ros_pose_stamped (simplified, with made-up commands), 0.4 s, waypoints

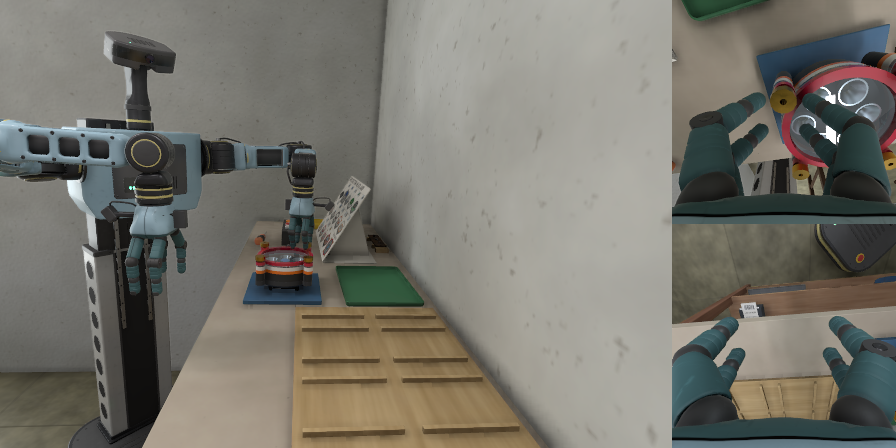R 501 -163 162, 2 0 -100, -66 75 -1, 87, tips 19 -52 131, 19 52 131, -19 52 131, -19 -52 131. L 406 290 124, 0 0 -100, 55 -84 0, 35, tips 18 25 131, 19 -26 131, -19 -25 131, -19 25 131. Base. Camera 1146 -446 422, -62 75 -23, 76 65 5
right_pose: {position: {x: 0.5010, y: -0.1631, z: 0.1622}, orientation: {x: -0.353, y: 0.936, z: -0.001, w: 0.008}}
right_gripper: {position: 0.0874}
right_thumb: {thumb_x: 0.0187, thumb_y: -0.0520, thumb_z: 0.1311}
right_index: {index_x: 0.0186, index_y: 0.0516, index_z: 0.1313}
right_middle: {middle_x: -0.0186, middle_y: 0.0516, middle_z: 0.1314}
right_ring: {ring_x: -0.0186, ring_y: -0.0518, ring_z: 0.1314}
left_pose: {position: {x: 0.4058, y: 0.2898, z: 0.1236}, orientation: {x: -0.958, y: -0.287, z: 0.001, w: 0.002}}
left_gripper: {position: 0.0348}
left_thumb: {thumb_x: 0.0182, thumb_y: 0.0255, thumb_z: 0.1310}
left_index: {index_x: 0.0186, index_y: -0.0255, index_z: 0.1311}
left_middle: {middle_x: -0.0186, middle_y: -0.0249, middle_z: 0.1306}
left_ring: {ring_x: -0.0186, ring_y: 0.0251, ring_z: 0.1312}
base: {forward: 0.0000, left: 0.0000, turn_left: 0.000}

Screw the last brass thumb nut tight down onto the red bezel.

right_pose: {position: {x: 0.5010, y: -0.1630, z: 0.1622}, orientation: {x: -0.353, y: 0.936, z: 0.000, w: 0.008}}
right_gripper: {position: 0.0877}
right_thumb: {thumb_x: 0.0187, thumb_y: -0.0520, thumb_z: 0.1314}
right_index: {index_x: 0.0186, index_y: 0.0518, index_z: 0.1313}
right_middle: {middle_x: -0.0186, middle_y: 0.0519, middle_z: 0.1314}
right_ring: {ring_x: -0.0186, ring_y: -0.0519, ring_z: 0.1316}
left_pose: {position: {x: 0.4235, y: 0.2815, z: 0.1236}, orientation: {x: -0.662, y: -0.750, z: 0.000, w: 0.002}}
left_gripper: {position: 0.0347}
left_thumb: {thumb_x: 0.0182, thumb_y: 0.0261, thumb_z: 0.1310}
left_index: {index_x: 0.0186, index_y: -0.0254, index_z: 0.1311}
left_middle: {middle_x: -0.0186, middle_y: -0.0244, middle_z: 0.1306}
left_ring: {ring_x: -0.0186, ring_y: 0.0254, ring_z: 0.1313}
base: {forward: 0.0001, left: 0.0000, turn_left: 0.000}
